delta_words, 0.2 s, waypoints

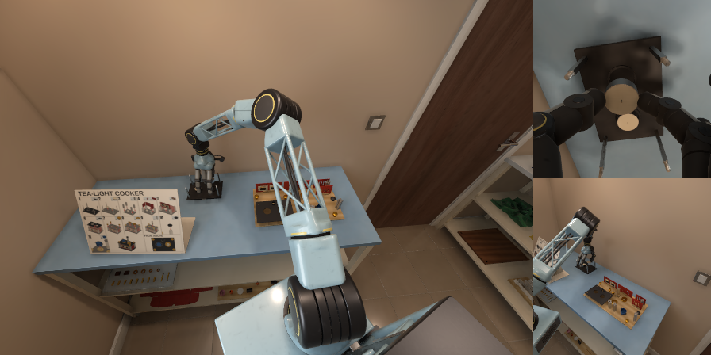R -309 774 781, 1 100 0, -11 0 -99, 33, tips 0 -30 175, 30 98 176, 0 26 177, -30 96 176. Base. Camera 1758, 0 70 71, 100 0 0

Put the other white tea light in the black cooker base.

R left 6 down 32 away 2 ccw 2 close 15t500507498i500500500m500490497r500500500 B500500500
